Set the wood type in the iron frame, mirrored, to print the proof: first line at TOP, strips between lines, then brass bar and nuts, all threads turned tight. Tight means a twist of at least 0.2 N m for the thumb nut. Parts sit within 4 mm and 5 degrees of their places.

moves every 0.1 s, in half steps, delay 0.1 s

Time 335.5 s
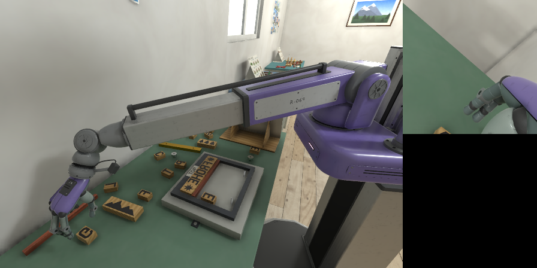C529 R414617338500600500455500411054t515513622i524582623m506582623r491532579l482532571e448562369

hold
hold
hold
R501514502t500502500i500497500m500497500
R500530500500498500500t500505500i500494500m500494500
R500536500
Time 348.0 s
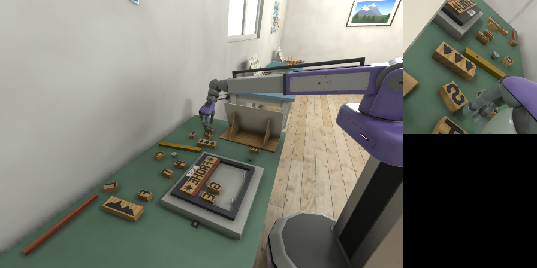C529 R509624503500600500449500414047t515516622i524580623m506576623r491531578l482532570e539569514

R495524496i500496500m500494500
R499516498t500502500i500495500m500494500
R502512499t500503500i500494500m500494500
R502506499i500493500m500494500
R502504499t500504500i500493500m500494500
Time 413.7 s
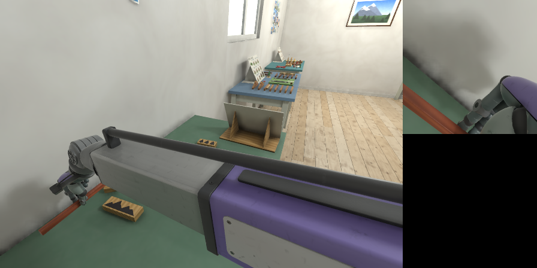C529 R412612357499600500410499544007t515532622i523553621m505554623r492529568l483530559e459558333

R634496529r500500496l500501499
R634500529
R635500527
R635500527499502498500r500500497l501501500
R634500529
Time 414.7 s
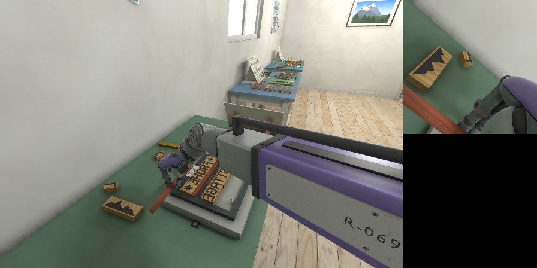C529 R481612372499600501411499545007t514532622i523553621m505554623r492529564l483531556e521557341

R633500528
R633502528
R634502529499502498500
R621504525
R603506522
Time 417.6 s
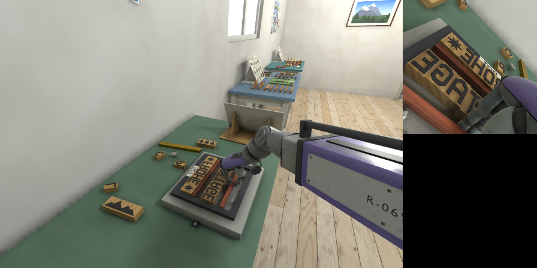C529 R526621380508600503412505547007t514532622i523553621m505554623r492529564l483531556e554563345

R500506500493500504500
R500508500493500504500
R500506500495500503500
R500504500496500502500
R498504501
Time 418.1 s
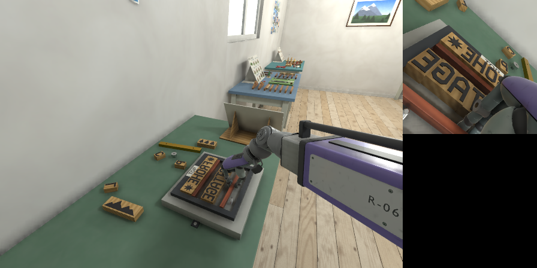C529 R526622380505600498412505547007t514531622i523553621m505553622r492529564l483531556e555564348

R498502501498500501500
hold
R499500498
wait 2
Rt501510497i499496499m500496498r500500499
R502498499t500501500i500499500m501500500r500500499l499500500
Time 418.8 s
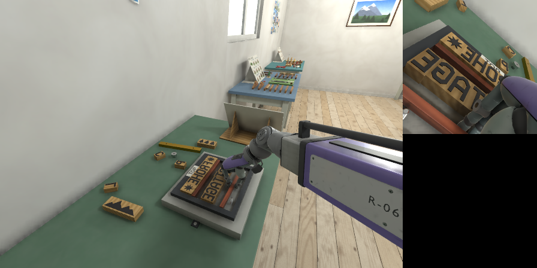C529 R526623380504600497412505547007t514531622i523553621m505553622r492529564l483531556e555565348

R500498500t500499500i500501500m500501500r499500500l499500500
Rr499500500l501500500
R501498497t500500499i500501500m499501499r500500501l501500500
Rt500500499i500502501m500501500r501500500
R501492497t500496499i500506501m500505500r501500500l500500501
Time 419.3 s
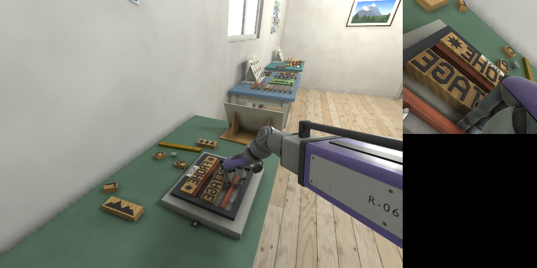C529 R526622380504600497412505547011t514529622i523555621m505555622r492529565l483531556e556564348

R497482499t501493500i500512502m500511501r500500504l500499505
R497470499503500505500t501492500i500516501m501514500r499502509l500500509
R498464501508500514500t501491500i500516501m501514500l500499508
R496474502514498526500t500490501i500512500m501513500r499501506l499501508
R492488507519498535500t500489500i500511500m501512500r499501503
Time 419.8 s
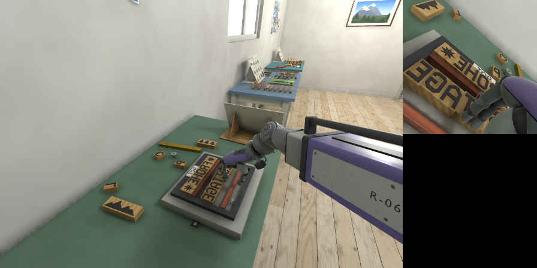C529 R525616381495600503412494547041t515518622i523575623m506573623r492530574l483530565e559561346

R490504510519500535500t500489500i500510500m500512500r500501503l500502504
R488514511515500528500t500489500i500511500m500511500r500501503
R492522507510500518500t500493500l500501502
R495524503t500498500l500501502
R487516505t500501500l500500502
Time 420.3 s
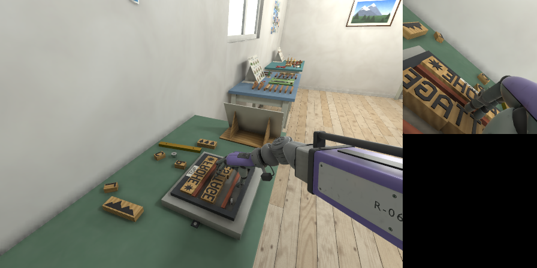C529 R522619383474596514415471544068t515505622i524588623m506588623r491531578l482532569e564571344

R476506511t500502500
R467504515t500502500
R466502516
R467502515
R469502514
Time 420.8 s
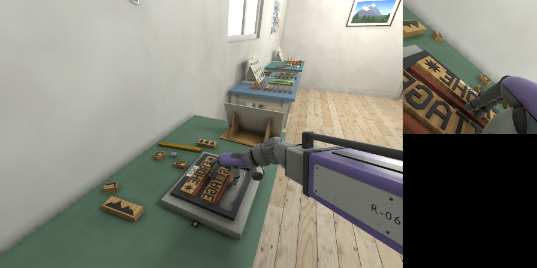C529 R515620387475596513415472545066t515507622i524588623m506588623r491531579l482532570e558572348

R475502513
R481502511t501500500
R485502506
R489502504
hold
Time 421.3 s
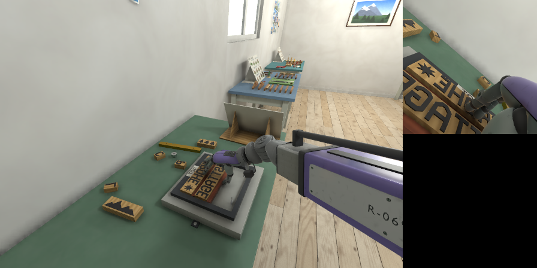C529 R511620389475596513415472545067t515506622i524588623m506588623r491531579l482532570e554572350

hold
Rt500503500
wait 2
R501502497t500502500i500501500m500501500
R508500493t500503500
R509488495
R503474496
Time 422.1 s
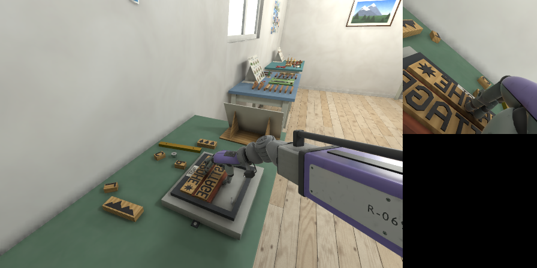C529 R512619388475596513415471544066t515508622i524589623m506588623r491531579l482532570e555571349

R493458495500504500500t500499500
R476454490499512498500t500498500
R438466479496532493500
R403484468493550490500
R390492464493554492500
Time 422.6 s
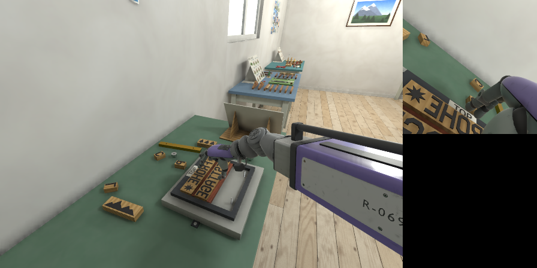C529 R502611384482597514425477562067t515506622i524589623m506589623r491531579l482532570e542563340

R393496467494552494500
R401500469495548496500
R397500470495550496500
R394502469493552495500
R387502468491558496500
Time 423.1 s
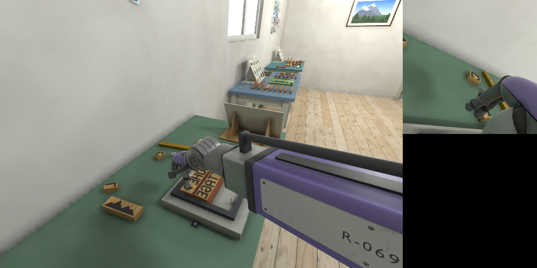C529 R478611377492599514455484588068t515506622i524589623m506589623r491531579l482532570e516561329

R376502465489564497500
R370502461488568500500
R368504462488568500500
R378506464488564500500
R397510470489554501500
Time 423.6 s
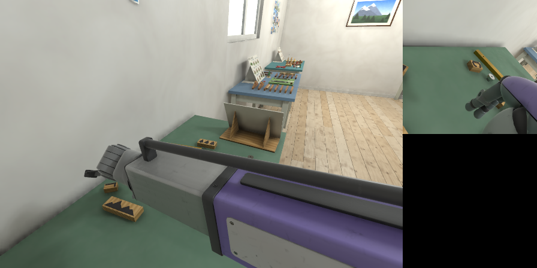C529 R446613367500600506510494599068t515506622i524589623m506589623r491531579l482532570e472560322

R424514478490540503500
R453518485494524501500
R476514493496514502500
R491506496
hold
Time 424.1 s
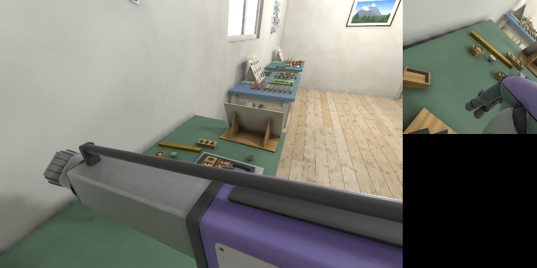C529 R431616363500600501537499593068t515506622i524589623m506589623r491531579l482532570e446562322

hold
hold
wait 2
R504498503
hold
hold
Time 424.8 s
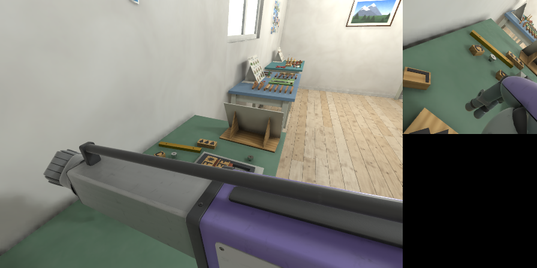C529 R431616363499600501537500593068t515506622i524589623m506589623r491531579l482532570e446562323

R502498499
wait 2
R506514499499500498500t500503500i500498500m500497500
R510530497t500505500i500497500m500495500
R511536499i500496500
R511536499i500495500m500495500
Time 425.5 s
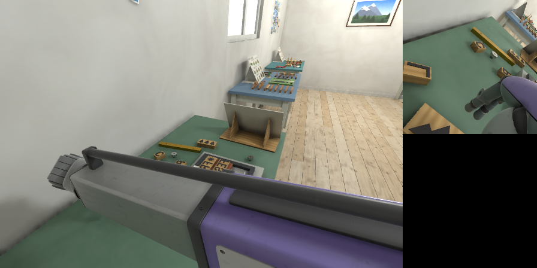C529 R432621362500600500537500593060t515510622i524586623m506585623r491531579l482532570e447566323

R506530499498500501500t500502500i500495500m500495500
R504524498t500502500i500495500m500495500
R502518499t500502500i500495500m500495500
R502512499t500503500i500495500m500495500
R502506499t500503500i500495500m500495500
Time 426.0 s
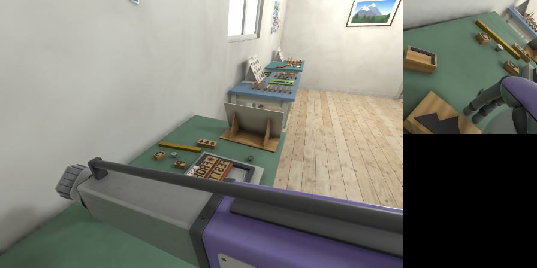C529 R433628362500600499537500593051t515513622i523579623m506578623r491531579l482532570e447571323

R502502499t500504500i500495500m500495500
Rt500504500i500495500m500495500
Ri500495500m500495500
Rt500499500i500498500m500500499
Rt500507499i500497500m500496499r500500498l500500499
Rt501515497i499495499m500493498r500499496l501499497
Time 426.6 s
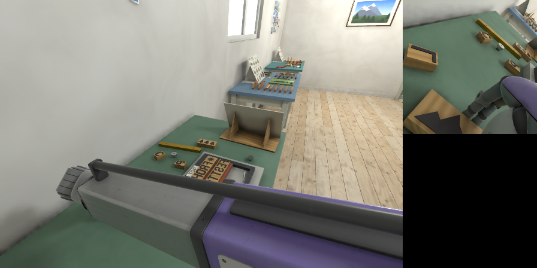C529 R433628362500600499537500593043t515515622i524573623m506573623r491531579l482532570e448572323

R500490500t501520495i499492498m500490497l502499496
R502476499r500499496l502499496
R501458493500498500500t501520496i499490499m500489497r500499496l502500496
R499440482500496500500t501519496r500499496l501499496
R495430457500488500500r500499496l501499496
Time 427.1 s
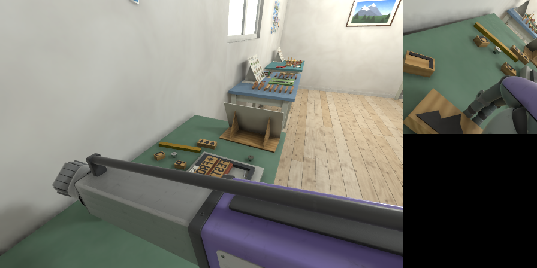C529 R433621361500600499535500594040t515517622i523572623m507572623r492530573l484531564e448566321

R490430423500476500500r500499496l501499496
R487446393500466500500r500499496
R485468376500462500500r500499496l500500498
R484486370500460500500r500499496
R483494368500458500500
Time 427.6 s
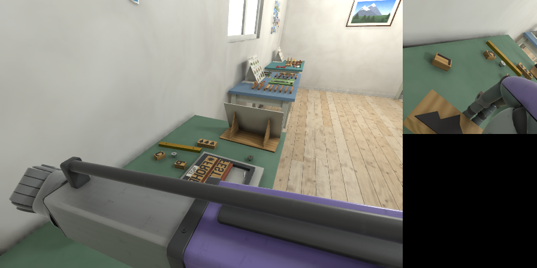C529 R429610334500600500507500600040t515517622i523572623m507572623r492528568l484530559e454556297

R483496368499458498500r500500496l500501499
R484496370497458499500
R483496368498458501500
R483498368498458501500
R483498368498458501500m499489497r500500497l501500500
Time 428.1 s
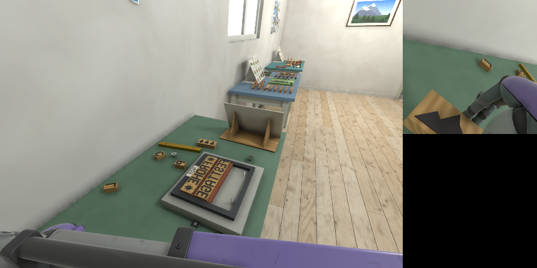C529 R424609300501600501470499596040t515517622i523572623m507572623r492528566l483531557e460555269

R483498368497460499500
R484496370497460499500
R483496368498458501500
R483496368498458501500
R483498368497458499500
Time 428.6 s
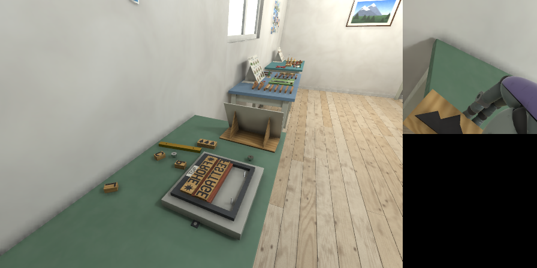C529 R420608265501600501438499578040t515517622i523572623m506572623r492528564l483530557e465554246

R482498371497458499500
R482498371496458500500
R483500382496462502500
R488502402498470501500
R490504428497478499500
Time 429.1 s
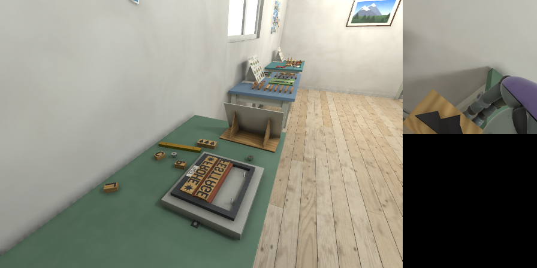C529 R416608234501600501415500553040t515517622i523572623m506572623r492528564l483530557e465554226

R493506449497484499500
R496506472498490501500
R499504489
hold
hold
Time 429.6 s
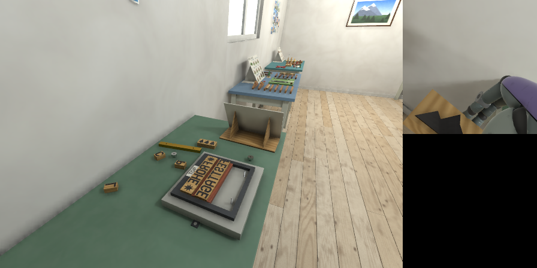C529 R414610227501600501411500547040t515517622i523572623m506572623r492528564l483530557e465556222

hold
hold
hold
R502496504
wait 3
B499499500
B497495500
B495489500
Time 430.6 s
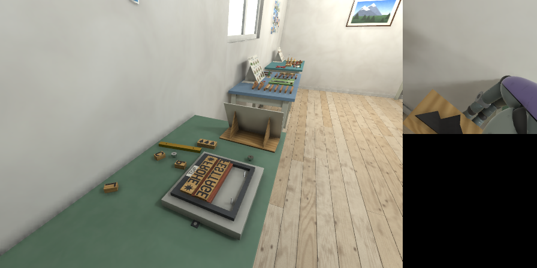C529 R415610228501600500412500547040t515517622i523572623m506572623r492528564l483530557e466555223

B492483500
B488478500
B485472500
B483467501
B481462501
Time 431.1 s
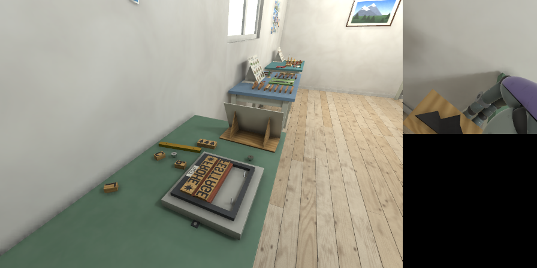C529 R422610238501600500412500547040t515517622i523572623m506572623r492528564l483530557e472555232

B478458500
B476454500
B473448501
B472446501
B470443501
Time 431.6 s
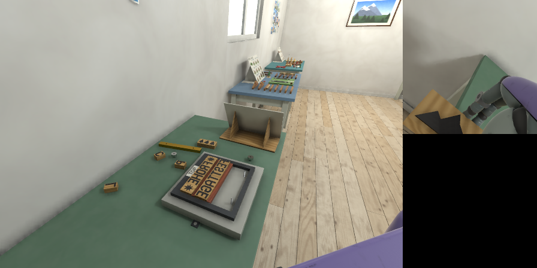C529 R440610263501600500411500546040t515517622i523572623m506572623r492528564l483530557e491555258

B469439501
B468437500
B467436500
B466435501
B466434501
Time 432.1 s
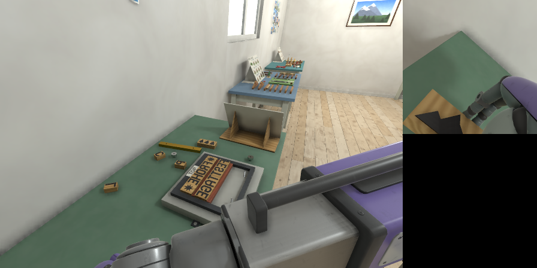C529 R460610290501600500411500546040t515517622i523572623m506572623r492528564l483530557e508555283

B466435501
B466435501
B467436500
B468436500
B469439501
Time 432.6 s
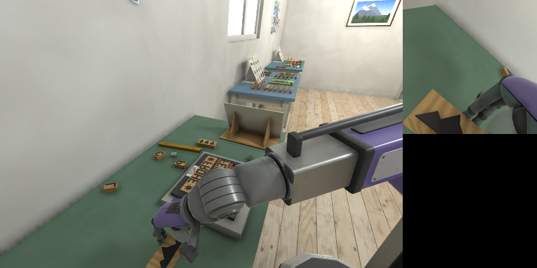C529 R483610322501600500411500546040t515517622i523572623m506572623r492528564l483530557e531555315

B469441501
B471444501
B473448500
B475453500
B477456501
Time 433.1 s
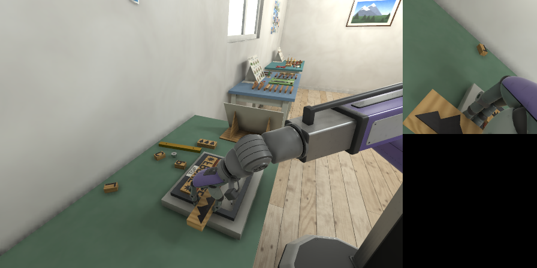C529 R502610350501600500411500546040t515517622i523572623m506572623r492528564l483530557e551555343

B480461501
B482465500
B485471500
B488476500
B491482500
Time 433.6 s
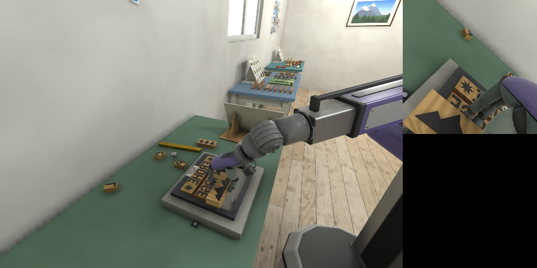C529 R515610368501600500411500546040t515517622i523572623m506572623r492528564l483530557e565555363

B493487500
B496493500
hold
hold
Rt500519496i500490498
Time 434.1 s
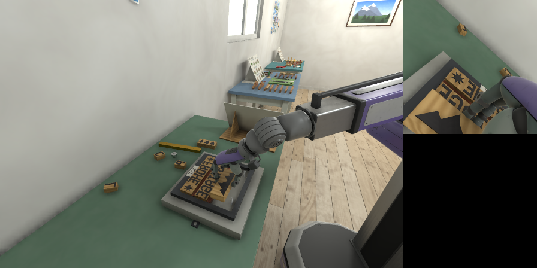C529 R517610371501600500411500546040t515517622i523572623m506572623r492528564l483530557e568555367

hold
hold
R511512508
R515526512
R513532511498498501500
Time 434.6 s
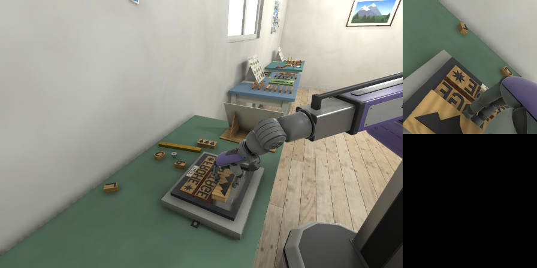C529 R518612372501600500411500546040t514517622i524572623m506572623r492528564l483530557e568556367

R507532505
R504526503
R503520501501500502500
R501512497504500507500
R501504493507500514500
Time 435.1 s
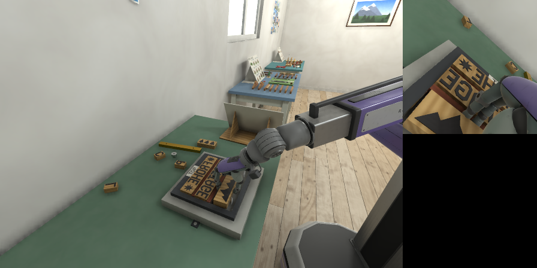C529 R519619372498600501411498545040t514517622i524571623m506572623r492528564l483530557e571564368

R501502493508502516500t503520496
R504502498507502512500
R502500499504500507500
hold
hold
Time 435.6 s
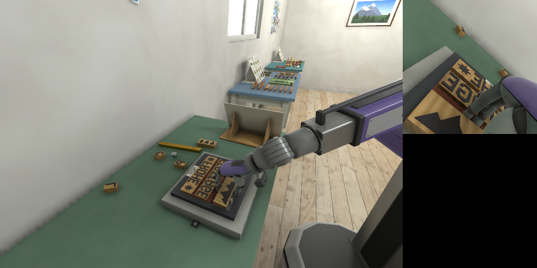C529 R519620371489599506411488545040t515516622i524571623m506571623r492528564l483530557e574567365

R501498502t502515497i499493499m500493498
R501496502t501505500i500498500m500498500r500500499
Rt500499500i500501500m500501500r500500501l501500500
Rr499500500l499500500
R503498501i500501500m500501500r500500499l499500500
R504498500t500500499i500501500m500501500r500500499l500500501
R504498500499500503500t500498500i500503500m500503500l501500500
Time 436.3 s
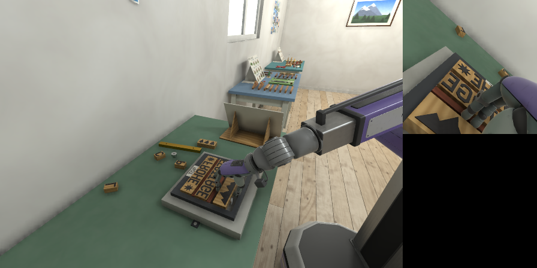C529 R519620371490599506411488545044t515514622i524573623m506573623r492528565l482530556e575567365

R505496502501500506500t500494500i500509500m500509500r500500503l501500502
R504496503504500512500t500496500i500508500l500501506
R504496503507502512500t500499500i500505500r499502509l499501510
R503498501507502512500t500501500r499501506l499501509
R499498503504500512500t500502500m500500499l500500504
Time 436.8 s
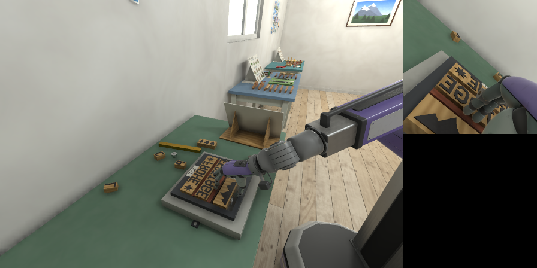C529 R520619371481598510413479545055t515512622i524581623m506582623r492529573l482531565e578569364

R490498507r500501503l500501502
R483498511501500502500r500501503l500501502
R483498511
R489498508r500501503l500501504
hold
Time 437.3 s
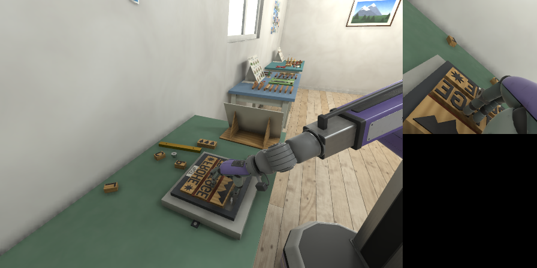C529 R516619373479597510414476545056t515511622i524581623m506582622r492530577l482532568e576570364

hold
Rt501504499
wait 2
R503498501t501500499i500504500m500504500
R508494498t500496499i500508500m500507500
R508484498t500495500
R506474503500502500500
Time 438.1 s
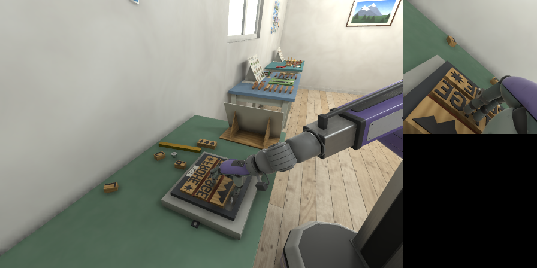C529 R517618372479597511414476545063t515509622i524587623m506586622r492531578l482532570e577569364

R500468518500508500500
R496466539499518498500
R491476573495532496500
R487486604494546494500
R483494622494554494500
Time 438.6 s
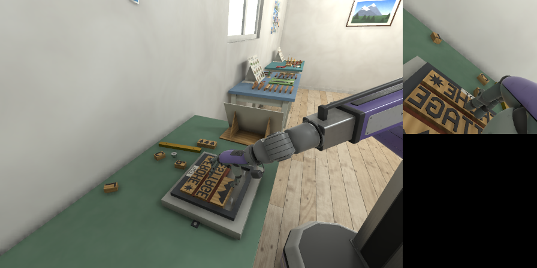C529 R516612383483598512422479559068t515506622i524589623m506588622r492531578l482532570e571562370

R480496628494558494500
R482500632494560494500
R482500632493560495500
R482500634493560495500
R483500631494558497500
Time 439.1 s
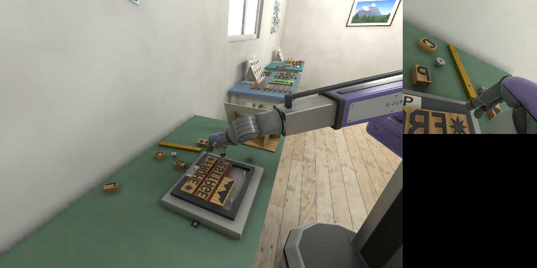C529 R511612416494599511461488591068t515506622i524589623m506588622r492531578l482532570e551560390

R484500633492558497500
R483500631492558497500
R482502634493560499500
R483504627493558499500
R488506610494548501500
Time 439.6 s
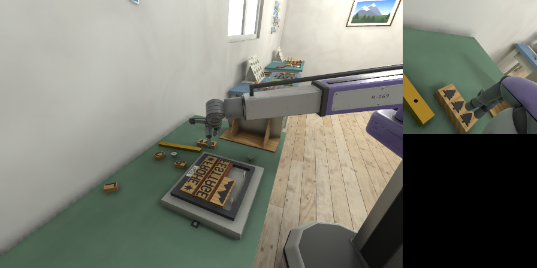C529 R507612449500600504512496599068t515506622i524589623m506588622r492531578l482532570e530559418

R491508586495538503500
R494512557496526502500
R496514536498516501500
R500510518
hold
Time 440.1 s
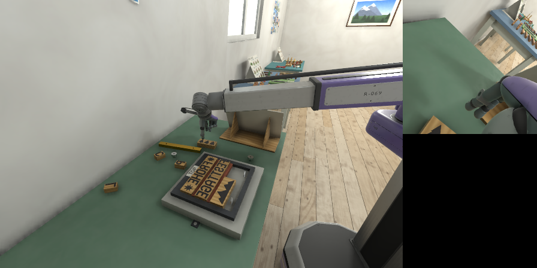C529 R504616466499600500537500593068t515506622i524589623m506588622r492531578l482532570e522562433

R503498501
hold
hold
R504514498t500504500i500498500m500496500
R504532495t500506500i500496500m500495500
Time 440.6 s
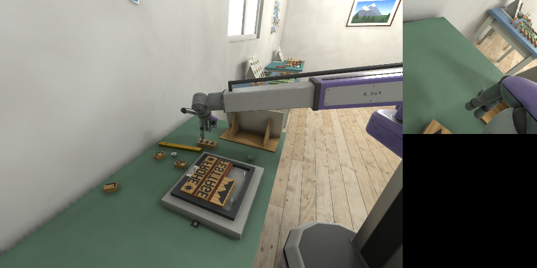C529 R505617466499600500537500593067t515507622i524589623m506588622r492531578l482532570e522563433

R506540494501502497500t500505500i500495500m500495500
R504534495i500495500m500495500
R504530498500500500500i500494500m500495500
R503526501t500501500i500494500m500495500
R503516501t500502500i500494500m500496500
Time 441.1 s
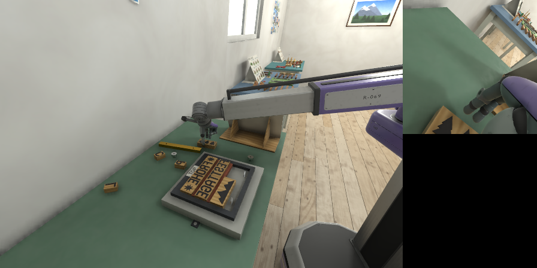C529 R505626465500600500538500593053t515512622i524580623m506580623r492531578l482532570e522571432

R503510501t500503500i500495500m500496500
R502506499t500504500i500495500m500496500
R503504501t500504500i500495500m500496500
Rt500504500i500495500m500496500
Rt500499500i500495500m500496500
